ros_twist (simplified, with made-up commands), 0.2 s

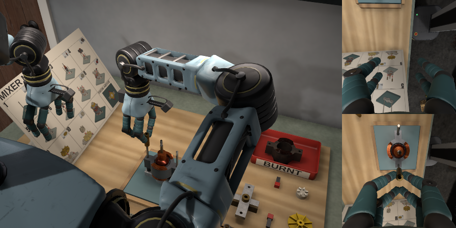R 461 -19 180, -5 0 -100, -100 6 5, 7, tips 19 -11 131, 19 13 131, -19 6 130, -19 -5 130. L 391 194 215, 1 -1 -100, -100 6 -1, 74, tips 18 45 131, 19 -45 131, -19 -45 131, -19 45 131. Base. Camera -116 -324 780, 72 27 -64, 34 -94 -1

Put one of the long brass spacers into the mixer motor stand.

right_twist: {linear: {x: 0.001, y: -0.001, z: -0.103}, angular: {x: 0.00, y: 0.00, z: 0.00}}
right_gripper: {position: 0.000}
right_thumb: {thumb_x: 0.000, thumb_y: 0.000, thumb_z: 0.000}
right_index: {index_x: 0.000, index_y: 0.000, index_z: 0.000}
right_middle: {middle_x: 0.000, middle_y: 0.000, middle_z: 0.000}
right_ring: {ring_x: 0.000, ring_y: 0.000, ring_z: 0.000}
left_twist: {linear: {x: 0.000, y: 0.000, z: 0.000}, angular: {x: 0.00, y: 0.00, z: 0.00}}
left_gripper: {position: 0.075}
left_thumb: {thumb_x: 0.000, thumb_y: 0.000, thumb_z: 0.000}
left_index: {index_x: 0.000, index_y: 0.000, index_z: 0.000}
left_middle: {middle_x: 0.000, middle_y: 0.000, middle_z: 0.000}
left_ring: {ring_x: 0.000, ring_y: 0.000, ring_z: 0.000}
cmd_vel: {linear: {x: 0.000, y: 0.000}, angular: {z: 0.00}}
